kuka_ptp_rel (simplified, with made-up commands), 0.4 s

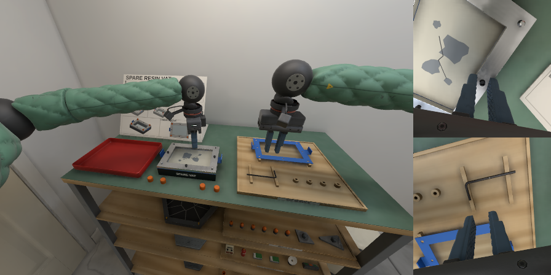R joints 120 66 -100 135 -69 94 -94, 512 -271 103, 0 0 -100, 29 96 0, 20. L joints 98 28 -86 113 100 -94 -4, 648 -29 54, 0 -1 -100, 100 3 0, 16. Torso joints 455. Base. Camera 150 -14 378, 85 -11 -51, -13 -99 0

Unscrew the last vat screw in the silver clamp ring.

R: PTP_REL {A1 0.09, A2 0.00, A3 0.06, A4 -0.05, A5 0.12, A6 0.08, A7 -0.02}
L: PTP_REL {A1 -1.72, A2 -0.18, A3 2.03, A4 -0.12, A5 -0.75, A6 -1.70, A7 -46.42}
SET_torso({t1 -1.2})
